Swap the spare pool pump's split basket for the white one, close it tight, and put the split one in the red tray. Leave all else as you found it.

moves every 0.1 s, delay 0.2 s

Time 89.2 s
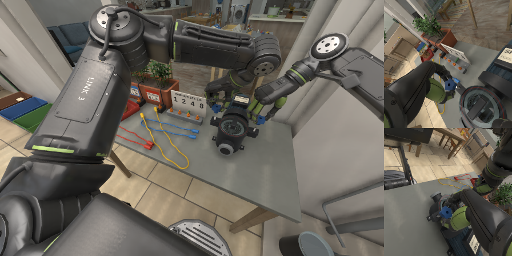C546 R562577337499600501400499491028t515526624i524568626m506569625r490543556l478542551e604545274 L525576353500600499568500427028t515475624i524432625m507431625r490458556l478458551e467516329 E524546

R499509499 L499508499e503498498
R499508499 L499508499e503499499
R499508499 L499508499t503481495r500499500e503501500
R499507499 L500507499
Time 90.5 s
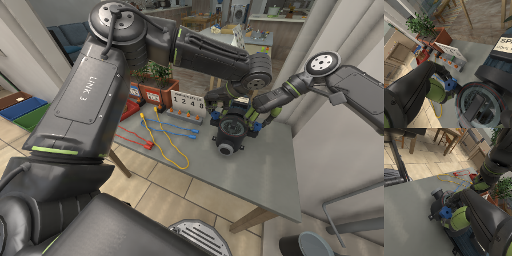C546 R562584338499600502403499525027t514526624i524567625m506568625r490543556l478542551e612549267 L524583353499600499540499408027t516474624i524432625m506432625r490457556l478458551e460516330 E524546

R497499499501547500500e509456475 L499499499500546499500
R498499499501542500500e500455483 L499499500500542499500
R498500499501539500500t505528491 L499499500500539499500
R498500499500539500500e489468498 L499498499500538500500
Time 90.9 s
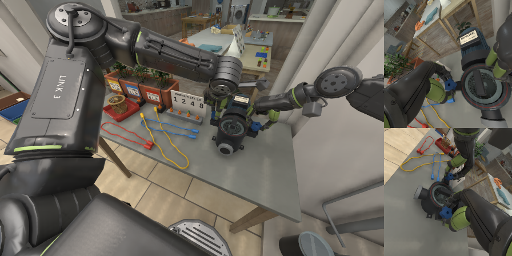C546 R562584338501600502437499577027t513526624i524567625m506568625r490543556l478542551e617533255 L524583353499600500478499402027t516475624i523432625m506432625r490457556l478458551e442518332 E524546

R498500500500539500500e483468504 L499498499501538500500
R498500500501539500500e478470509 L499499500501539499500
R498500499501540500500 L499498500501540499500
R499500500500541499500 L499498500500540500500t501472490m500512496
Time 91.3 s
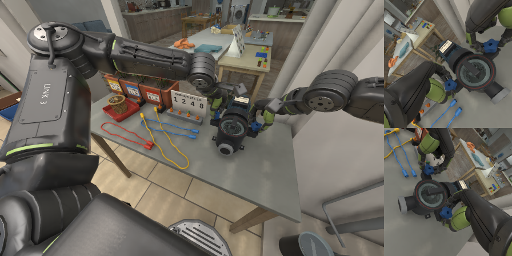C546 R562583338501600501489499599027t513526624i524567625m506568625r490543556l478542551e610520256 L524583353499600501428499430027t516475624i523432625m506432625r490457556l478458551e429526332 E524546

R499500500500541499500e468483523 L499499500501540500500
R499500500501542499500 L499499500501542499500e503537511
R499500500500542499500 L499499500501543500500e512546514
R499500501500547499500 L499499500501547500500e525539514
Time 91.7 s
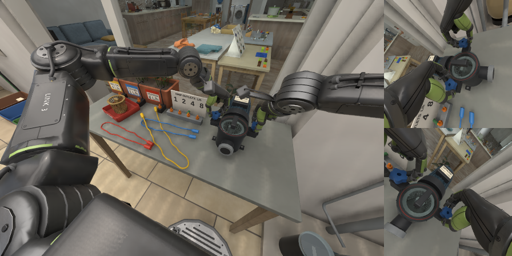C546 R562583338502600501549499587027t513526624i524567625m506569625r490543556l478542551e598513265 L524582353500600501401500483027t517474624i523432626m506432625r490457556l478458551e427537335 E524546

R500500501500553499500 L499499500501552500500
R500500501500554499500t507527490i498487496 L499499500500554500500t499473491
R499500500500551499500e463512525 L499499500500552501500
R499500500500532499500 L500499499501533501500
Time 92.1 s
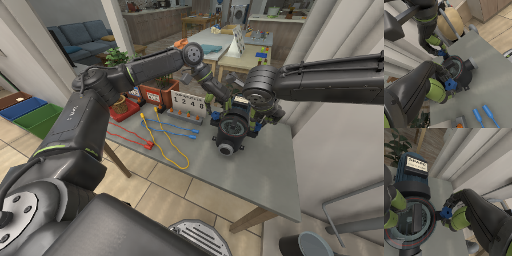C546 R562584338501600499597499523027t513526624i524567625m506569625r490543556l478542551e582514277 L524583353502600501421501561027t516474624i524431626m506432625r490457556l478458551e440550340 E524546

R499499500500511499500 L500499499501512501500
hold
hold
R499500500501501501500t504520494i498489497m500489496 L499499499500501502500t500480494i499512497m500510497
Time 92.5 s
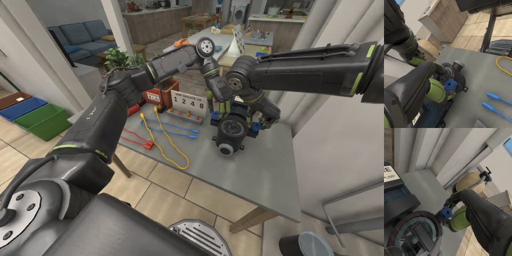C546 R562583338501600498600499495027t514526624i524568625m505569625r490543556l478542551e576515280 L524582353503600501442501582027t516474624i524431626m506432625r490457556l478458551e448550340 E524546

R499499500502502502500t501507499i499496499m500496499 L499499499499502502500t500493498i500504499m500504499
R499499500501500501500t500499500i500501500m500501500 L500499499499500502500t501501500i500499500m500499500
R499500500500495500500t500497500i500503500m500503500 L500499499500495501500t500503500i500497500m500497500
R499499499500476500500t501496500i500505500m500505500 L499499499501476500500t500504500i499495500m500495500e477497499
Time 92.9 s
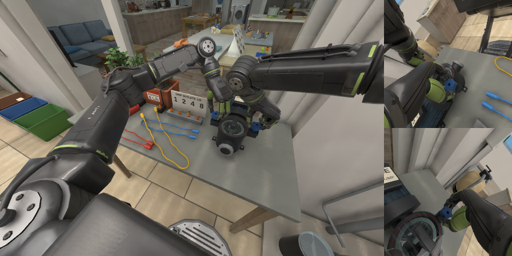C546 R562583338500600500600500493029t514525624i523568625m505569625r490543556l478542551e577515280 L524582353501600500443501582029t515475624i524431626m506431626r490457556l478458551e450550340 E524546

R500498499499456500500t501494500i500506500m500506500r500498504l501498502 L500500499500457500500t500506500i499494500m500494500r500500503l500502504
R500497497499448500500i500504500m501503500r500499503l500499503e536492475 L500499498500448500500t500504500i500496499m500497499r500501504l500501503
R500498497500448500500m501500500r500498506l501498505 L501498497500448500500i500499499r500502507l501502505e460486490
R501499498500452501500t500499500r500499504l500499503 L501498498500452500500i500501500r500501504l501501503
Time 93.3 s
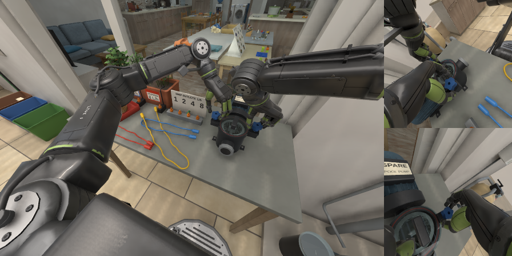C547 R562583338500600499593500537040t515520624i523574625m505576625r490542558l478541552e588512272 L524583353500600500413500550040t515480624i523424626m506425626r490458558l478459553e436548338 E524546

R501499498500455501500r500500504 L501499499500455499500r500499503e480480491
R501500499500458500500r500500502l500500502 L501499499500457499500r500500502l500500502
R500499499500458500500r500500502e529514479 L501498498499457500500r500500502
R500499498499459500500r500500502 L501499498499458500500l500500502e508479498
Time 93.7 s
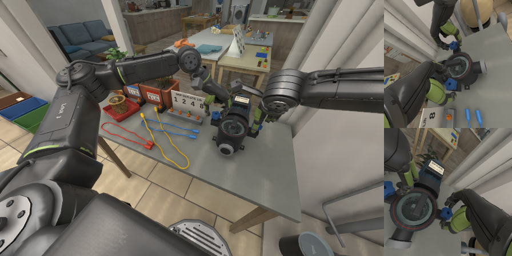C546 R562584338500600500545500589042t515518624i523575625m506575625r490541563l478539556e604516262 L524583353500600500402500481041t515481624i523425625m506425625r490458563l479461556e426539335 E524546

R501499498499460500500r500500502l501500502 L501499499500459500500r500501501
R501499499500461501500r500499501 L501499499500460500500r500501501l501500501e521481501
R501499499500461501500r500499501 L501499499500461500500r500501501l501500501
R500499499500460500500e514540503 L500498499500461500500
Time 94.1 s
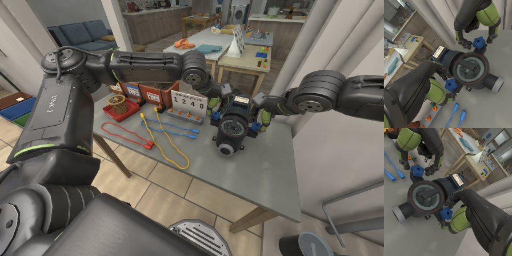C546 R562584338500600499485501599042t515518624i523575625m506575625r490541565l479539559e613524255 L524583353500600500432500427041t515481624i523425626m506425625r490459565l478461559e431531335 E524546

R500498499500460500500e510551510 L500499499500460500500
R501499499500458500500e501553518 L500499500500457500500
R501499499500453500500e490543525 L500499499499453500500e545489499
R501499499500449500500 L500499499499450500500
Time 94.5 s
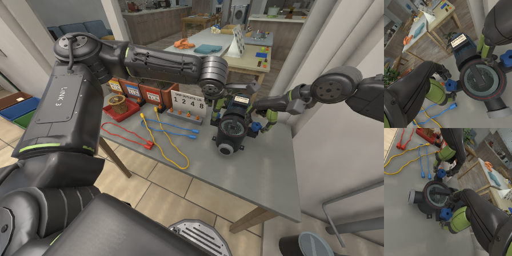C546 R562584338500600499426500567042t515518624i523575625m506575625r490540566l479539559e617543259 L524583353501600500494500400041t515481624i523425626m506425625r490460566l479461559e446525335 E524546

R500499499500447500500 L500500498499448501500e551483489
R499500499501453500500t500508500i500492500m500492500 L500500498499453501500t500492501i500509500m500507501e545479484
R499499499501471500500t500511500i500488500m500488500 L500497499501472500500t500489501i500512500m500511501e527486488
R499499499500490499500t500511500i500489500 L499498499500491500500t500489500i500508500m500511500
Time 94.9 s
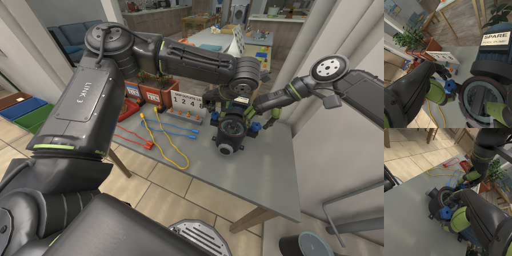C546 R562584337499600499400499507041t515519624i523575625m506574625r490540566l479539559e606550272 L524583353500600499557500418040t515481624i523425626m506425625r490460566l479461559e465519330 E524546

Rt501500500i500499500m500499499 L499499499t500495498i500502499m500501498e503495497
R500499499500508499500t501512497i499496498m500495497r500500498l500500499 L500500498500508500500t501484495i499506497m500505496r500499498l500500498e497493497
R500499499500529499500t502523493i499491497m500490496r500500497l500500497 L500499499500529500500t502474491i498511496m500510495r500500497
R499499499501547499500t503528491i498487496m499487495r500500497 L499498499500546500500t502473491i498513496m500512496r500500497l501500497
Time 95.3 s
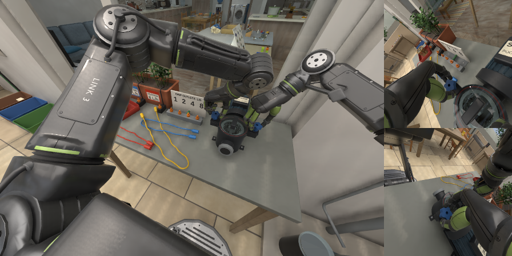C546 R562584337500600500400500491031t515522625i524568626m506568626r490540566l479539559e605550273 L524583353500600500569500427029t515476625i524432626m506431625r490460566l479461559e467516328 E524546

R498498499501553500500r500500497l501500497e529491465 L498498499501552499500t502473490i498514496m500514495r500500497
R498498499501551500500t503528491i498485496m499484494r500500497e520478471 L498498500501551499500r500500497l501499498
R498498500501547500500r500500497l501501498 L498498500500548499500t501473491r500500497l500500498
R498498500501544501500r500500497l500500498e505476486 L498497500500544499500r500500497l500500498
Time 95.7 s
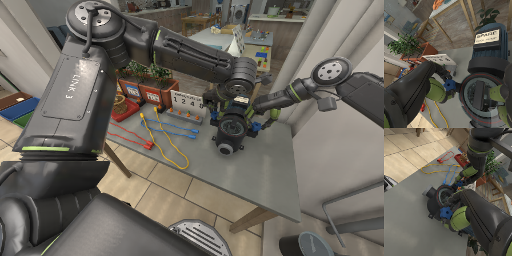C546 R562584338500600499417501555028t515525624i523567625m506568625r490540562l479539556e616546260 L524583353500600500509500400026t517474624i523433625m506431625r490460562l479461556e449517331 E524546

R499498500501542501500 L499498501501542499500
R499498500501542500500t503521494i499491497m500489496r500501497l500500498 L499498501501542499500r500499497l500499498
R498498500500542500500l500501498e488474507 L498497501501542499500
R499498500501542500500t504522494 L498497501501542499500
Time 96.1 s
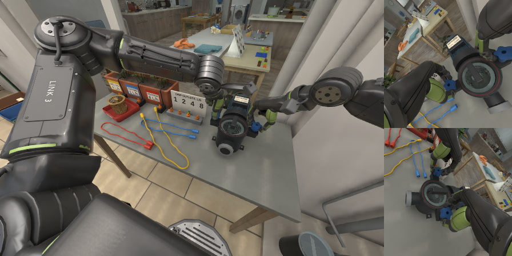C546 R562584338500600500467500594027t514525624i524566625m506567625r490540559l479540553e617536257 L524583353500600500446499416026t517474624i523433625m506432625r490460559l479460554e433524332 E524546

R499498500501541500500t505525492i498489497m499487495r499501499l500501499e480480517 L498498501500540499500m499512495r500499499l500499499
R499498500501541500500t505529490i498487496m499485494l500501499 L499498501500540499500
R499498500500542500500r500501499 L499497501501541499500e500534509
R499498501500542501500r500502499 L499498502501542499500t499473491i499514496m500512496r499499499l500499499e511543513
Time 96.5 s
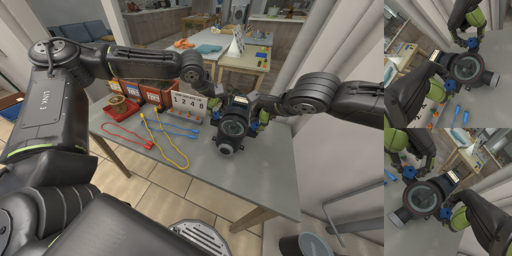C546 R562584338500600500529500596028t514525624i524566625m506568625r490541557l478541551e609527263 L524583352499600499407499463026t517474624i523433625m506432625r490459557l478459552e426533333 E524546

R499498501500545500500e465490527 L499498502500545499500e521541513
R499498501500550500500 L499498501500550500500
R499498501500553500500 L500498501500553500500
R499499500500554500500t507527491i498488496m499486494e457497525 L500498501499554499500t499475491r500499500
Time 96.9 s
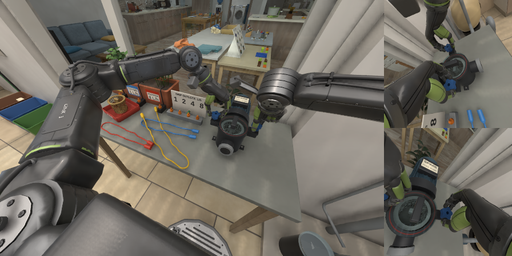C546 R562584338500600500587500549027t513525624i524566625m506568625r490543556l478542551e595523275 L524583353499600500407499538026t516474624i524433625m506431625r490458556l478458551e434548339 E524546

R499498500500542500500t504513497i499494499m500493498 L500498500499541499500t499488497i499507499m500506498
R498498500500520500500t500499500i500501500m501500500e482498508 L501498500500520500500t500501500i500499500m500499500r500501500
Rt500497500i500502500m500502500 L501498499t500503500i500498500m500498500r500501500
R498499499499499500500t501495500i500504500m500503500 L500498499500499500500t500504500i500496500m500496500
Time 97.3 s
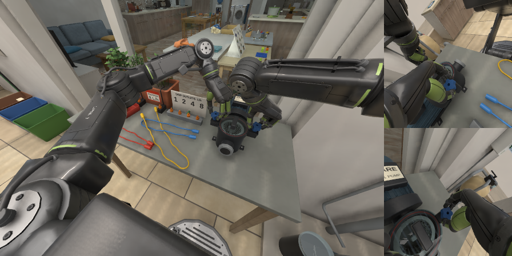C546 R562584338500600501600500494029t512524624i524567625m506569626r490543556l478542551e582523282 L524583353500600500443500582028t517475624i525431626m506430626r490457556l478458551e449550340 E524546

R499499499499484500500t501494500i500507500m500506499r500498502l500499502 L500499499500484500500t499507500i500494500m500494500r500501502l500502502
R499499498499463501500t502496500r500499504l500499503 L500499499500463500500t499506500i499495500m500496500r500501503l500501503
R500498497500451501500r500497505l501497504e534494477 L500498499500451500500t499503500i499498500m500499500r500501507l500501503e455495494
R500498497500449500500t501500500i499501500m500500501r500499506l501499505 L500498498500448500500t499500500r500501506l501502504
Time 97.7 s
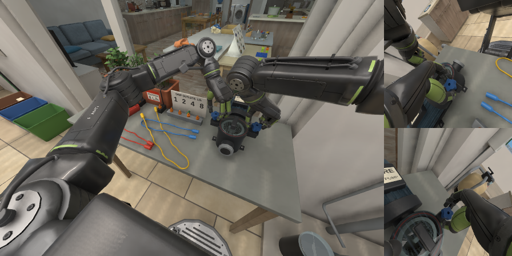C547 R562584338500600500599500511040t513519624i524573625m506574625r490542557l478541552e587521278 L524583353500600500430500571039t516480624i525426626m506425626r490459557l478459552e442550339 E524546

R501499497500451500500m500499500r500500504 L501498498500450500500l501502504e467483490
R501500498500453500500r500501503l500500503 L501499499500453499500r500500502
R501500499499457500500r500500502e532510475 L501499499500457499500r500500502
R500499499499457500500r500500502l500500502 L501499499499457500500r500500502l500500502
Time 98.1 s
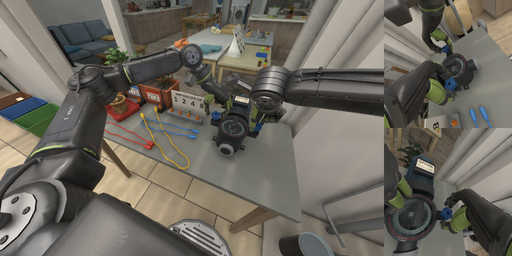C546 R562583338500600500564500577042t514518624i524575625m506575625r490541563l479539557e603522267 L524583353499600500400499503041t515481624i524425626m506425626r490460564l478461557e428543336 E524546

R500499498500457500500 L500498499499456500500e504479497
R501500498500458501500r500500501 L501499498500457500500e512475498
R501499498499459501500 L501498498500459500500l501500501
R501499499499460500500 L501498499500459500500
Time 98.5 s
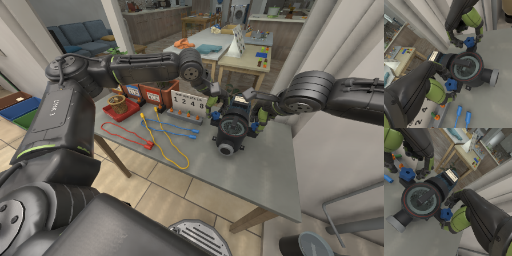C546 R562584338501600500504500600042t514518624i523575625m506575625r490541566l478539559e614528257 L524583353500600500419500442041t515481624i524425626m506425626r490460566l478461559e428534334 E524546

R500500499500460500500 L500500500500459500500
R500499499500460500500e504532507 L500500500500460500500e534486502
R500498499500458500500e499543515 L501499499500458500500
R501499499500454500500e490541523 L501499499499454500500
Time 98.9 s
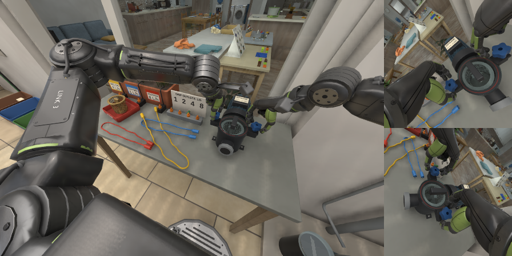C546 R562584338500600500447500585042t514518624i523575625m506575625r490541566l478539560e617539257 L524583353500600500467500406041t515481624i524425626m506425626r490460566l479461559e441528335 E524546

R501501499500450500500 L500499499499450500500
R500500499500447500500 L499500498499448501500e549486492
R500499499500450500500t501506500i500494500m500494500 L500500498499451501500t500494500i500507500m500506500e547474483
R499499499500467500500t501512500i500488500m500488500 L500498499501467500500t500488500i500512500m500513500
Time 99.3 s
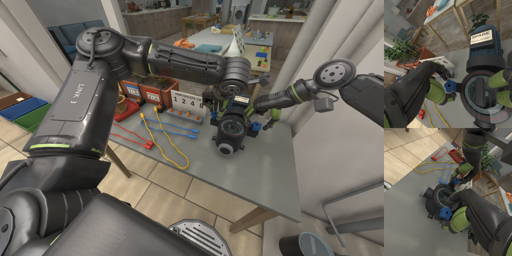C546 R562584338500600499404500530042t514518624i523575625m506575625r490541566l478539560e610551269 L524583353500600500537499407041t515481624i524425626m506425626r490460566l479461559e460523334 E524546

R499499499501487499500m500489500 L499497499501487500500t500494500i500506500m500506500
R499498499501498499500t500502499i500500499m500501499 Lt500492498i499503499m500503498r500500499l500500499
R500499499500505499500t501513496i499497498m500498497r500500498l501500498 L499499498500506500500t502481494i499507497m500508495r500500497l500500498e497497499
R500499499500524499500t502524493i498491497m499492496r500500497 L500499499500525500500t503472490i498512496m499513494l501500497
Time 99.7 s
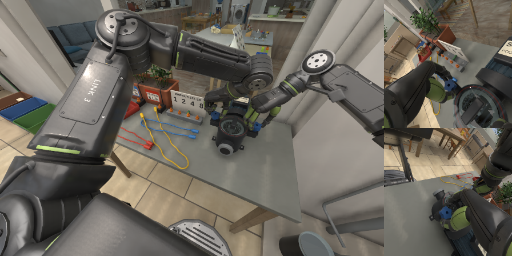C546 R562584337499600500401499490030t515523625i524567626m506568626r490541566l478539560e604551274 L524583353500600500570500429029t515477625i524433626m506431626r490460566l479461559e467519330 E524546

R498498499501544499500t502526492i498488497m499488496l501500497 L499498499500544499500r500500497
R498497499501552500500t502523493i499487496r500500497 L498498499500551499500t501473491i498513496m500514495r500500497l501499497e455500505
R497497500501552501500t501517495i499490497m500490497r500500497l501500498e523482469 L498498500500552499500i499514496r500500497
R498498500501549501500i499490498r500500497l500500498 L499498500501549500500r500500497l500500498
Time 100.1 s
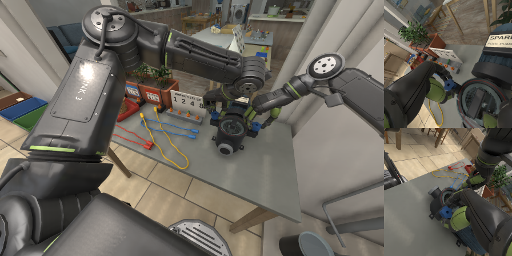C546 R562584338501600500410501543028t515526624i524568625m506569625r490541563l479539557e613551264 L524583353500600500522500403026t517474624i523433625m506432625r490460562l479461556e454517332 E524546

R498498500501546501500t502519495m500491497r500500497l500500498 L499497500501545499500r500499497l500500498
R498497500500544501500t503522494i498490498m500490497l500500498 L499498500500544499500e461515500
R498497501500543501500t504525492i498489497m500489496r500501497l500501498e494474501 L499498500500543499500
R498498501501544500500t504527491i498488496m500487495l500501498 L499497500500543499500i498513496r500499498l500499498
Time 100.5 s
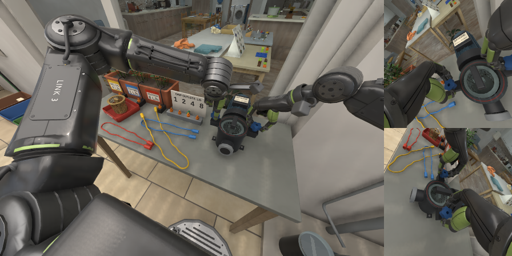C546 R562584338500600500452500588028t514525624i524567625m506568625r490540559l479539554e618542257 L524583353500600500462500408026t517474624i524434625m507432625r490460559l479460553e436523333 E524546

R499498501501543500500e485478513 L499497501500542499500
R499497501500542500500r499501499l500501499 L499498501501542499500
R499497501500541500500t505528491r499501499l500501499 L499497501501540499500t499473490r499499499l500499499
R499497501501542500500 L499497501500541499500e500534509
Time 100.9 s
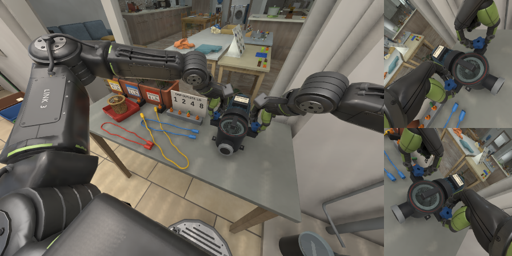C546 R562584338500600500513500599027t513525624i523566625m507568625r490541557l479540552e612532261 L524583353499600499414499449026t517474624i525433625m507432625r490459557l479459551e427531333 E524546

R499497501500542500500e470487526 L499498501500542499500e510543512
R499497501500545500500 L499498501500545499500e519537512
R499497501500549500500t507528491m499487495r500501499 L499498501500548500500
R499498500500552500500e459496528 L500498501499551500500
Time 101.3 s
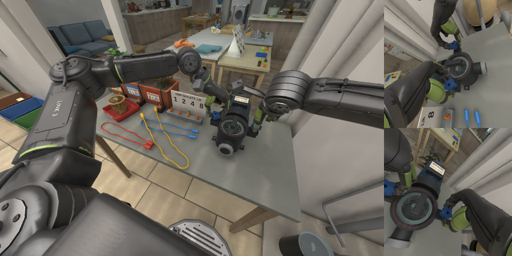C546 R562584338499600500569500573027t512525624i523566625m507568625r490542556l478541551e601528272 L524583353500600500400500510026t517474624i525433625m507432625r490458556l478458551e430545337 E524546

R499499500499554499500e452485523 L500498500499553500500
R499498500499542499500e458482515 L500498500499542499500
R498498500500521499500 L500498500499521499500
R499498499500506500500t508527491
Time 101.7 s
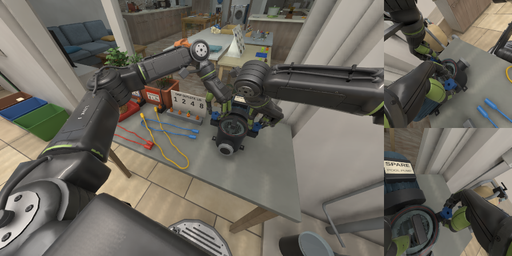C546 R562584338500600500600500505027t513525624i523567625m506568625r490543556l478541551e583523281 L524583353500600500434500575026t517474624i525433625m507431625r490458556l478458551e447549340 E524546

hold
hold
R499498500499501500500t503514497i499493499m500493498 L500497499500501501500t499487497i499507499m499508498
R499498500499502500500t499500500i500499500m500499500 L500498499500502501500t501500500i500501500m500501500
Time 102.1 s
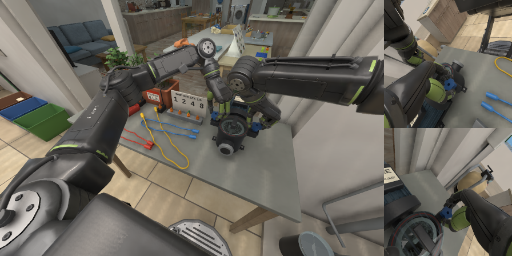C546 R562584338500600501600500495027t514526624i523567625m506569625r490543556l478541551e582522282 L524583353501600500442501582026t516473624i525433625m507431625r490458556l478458551e449549340 E524546

Rt500498500i500502500m500502500 L500498499500500500500t500502500i500498500m500498500
R499499499499495501500t500496500i500504500m500504500 L500498499500495500500t500504500i500496500m501496500
R499499499499476501500t501494500i500507500m500506500r500499502l500499502e514493490 L500499500500476500500t499506500i500494500m500494500r500501502l500501501
R500499498500457500500t501495500i500505500m500505500r500497503l501497503 L500499499500457500500i499494499m500495499r501503503l501502505
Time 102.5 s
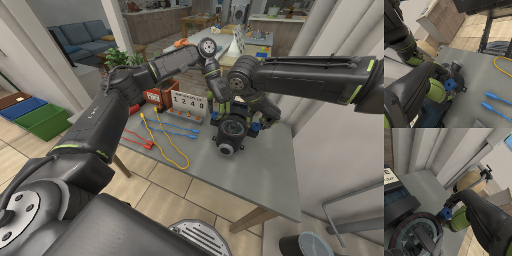C546 R562584338500600500600500494032t513523624i523569625m506571626r490543556l478541551e582522281 L524583353500600500442500582031t517476624i525431626m507429626r490458556l478458551e448549340 E524546

R500499496500449500500t502498500m500502500r500498506l501498505 L500498498500449500500t499503500m500499499r500501506l500501504
R500499497500448500500r500499504e538500473 L501498498500448500500i499499500m500501500r500500504l500501503e462488490
R500499498500452500500m500499500 L501498498500451500500r500501503l500501504e471480490
R500499498499455500500r500500502l500500502 L501499498499455499500r500500502l501501504
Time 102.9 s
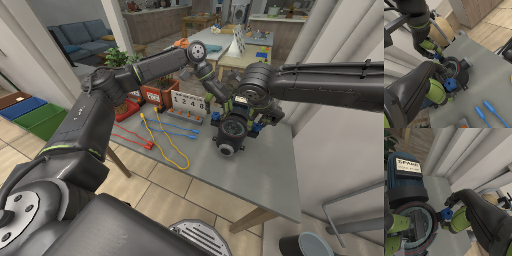C546 R562584338500600500584500555042t514519624i523575625m506576626r490540561l479539555e597520271 L524583353500600500405499532041t516481624i524424625m507424625r490460561l478460555e432546337 E524546

R501499498499457500500r500500502 L501499499499457499500i500501500r500500502e490479493
R501500499500459500500r500500502l500500502 L501499499500458500500r500500502
R501500498500459500500r500500502 L501498499500458500500r500500502l500500501
R500499498499459500500r500500502l501500502 L501499498500458500500e514478499
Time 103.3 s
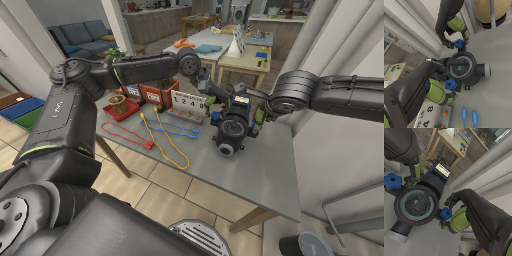C546 R562584338500600500530500595041t515519624i523575625m506575626r490540563l478539558e610525261 L524583353500600500406500466041t515481624i524425625m507425625r490460564l479461559e426537334 E524546

R500499499499460501500r500500502 L500499499500459500500r500499501
R500499499500460501500 L500499500500459500500
R501499499500459500500e508528501 L501499499499459500500r500500501
R501498500500460500500e503539510 L501499499499460500500
